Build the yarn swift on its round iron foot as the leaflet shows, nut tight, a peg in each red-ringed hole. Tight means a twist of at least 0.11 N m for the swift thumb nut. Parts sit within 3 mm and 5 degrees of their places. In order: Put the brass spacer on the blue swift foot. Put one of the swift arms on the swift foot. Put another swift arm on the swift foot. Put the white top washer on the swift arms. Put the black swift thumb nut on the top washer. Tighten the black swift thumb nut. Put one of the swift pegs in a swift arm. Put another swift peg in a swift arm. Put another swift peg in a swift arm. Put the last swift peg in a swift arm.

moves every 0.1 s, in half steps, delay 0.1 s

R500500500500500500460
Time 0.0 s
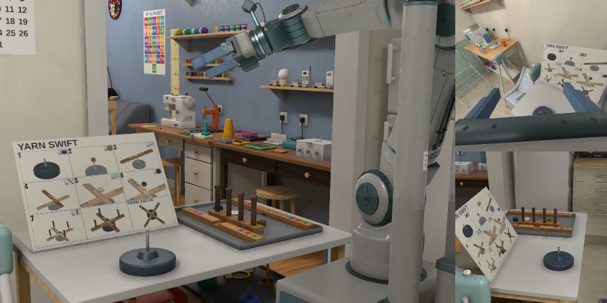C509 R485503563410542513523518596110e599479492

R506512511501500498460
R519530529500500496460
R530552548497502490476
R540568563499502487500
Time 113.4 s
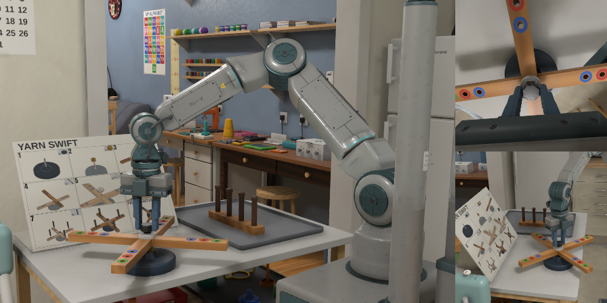C509 R454595561500600500596500472030e533499574

hold
R499498502502512501504
R499500502500524500500
R500500500500530500500
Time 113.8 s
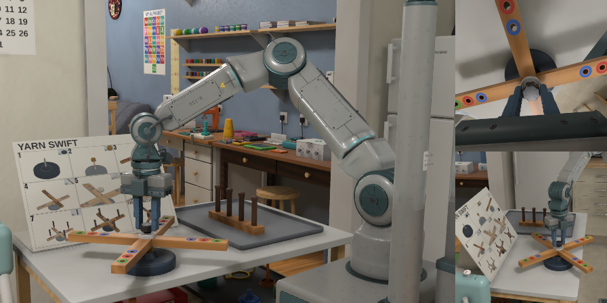C509 R454595561500600500592500462030e533499573

R500500500500528500500
R498498499500518500500
hold
hold
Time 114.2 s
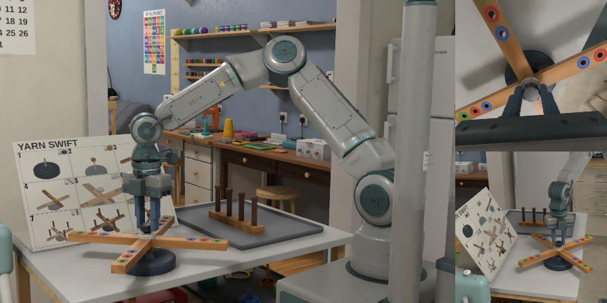C509 R454595561500600500585500448030e533498571

R498500499502502501514
hold
hold
hold
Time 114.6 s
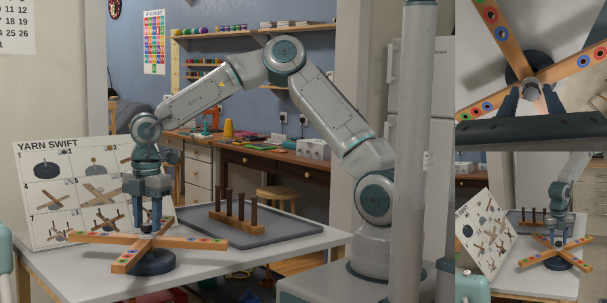C509 R454595561500600501585500447044e533498571

R502494501e503502508
R504470501501498498500
R511446511503496497500
R537440532509492495500
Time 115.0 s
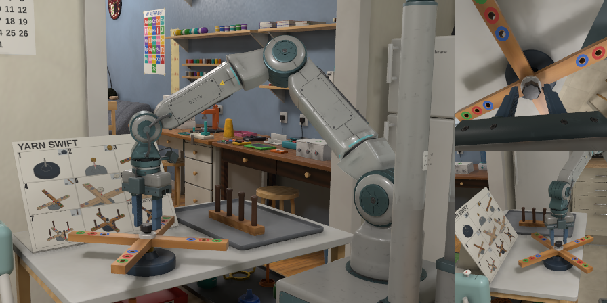C509 R454593561500600501585500447044e534498571

R565452558516488491500
R581470577520486488500
R586482581522484487500
R588492582524482488500
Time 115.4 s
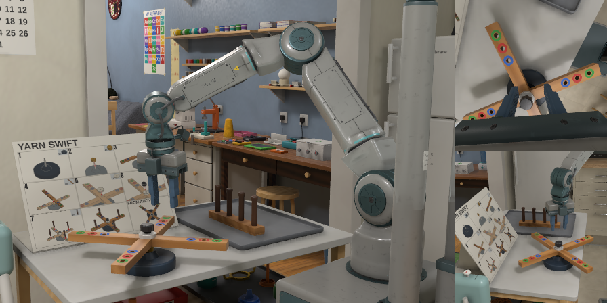C509 R465582572505599511589501454044e543490569

R590496583526482489500
R588498582526482489500
R585498583525482491500
R585500583525482491500
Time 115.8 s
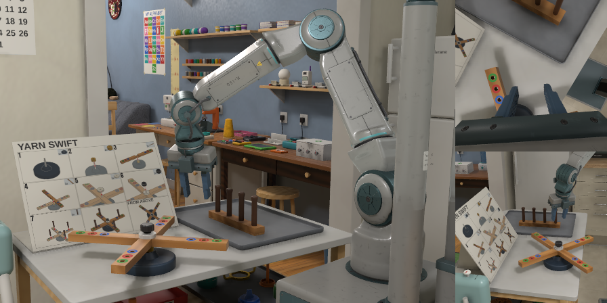C509 R484581589510595530594501466044e554483564

R586500581527482491500
R584502581526482493500e541482478
R581502577524484494500
R574504570520488497500
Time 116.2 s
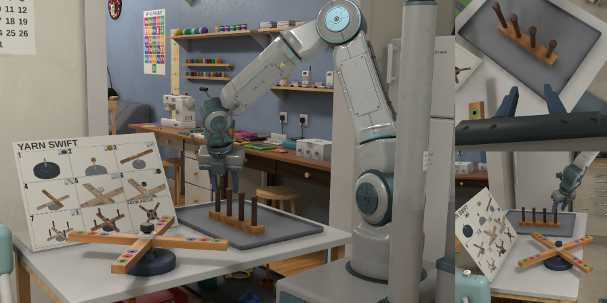C509 R501582607510587548598500479044e564478559

R563506559518490498500
R552508548514490497500
R543508538510492497500
R525506523
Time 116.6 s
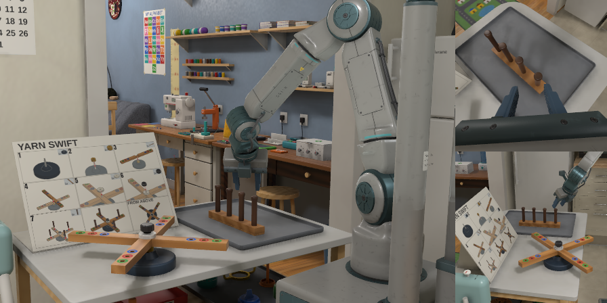C509 R515583620507580560599501488044e569476556

hold
hold
hold
R501522513502500501496
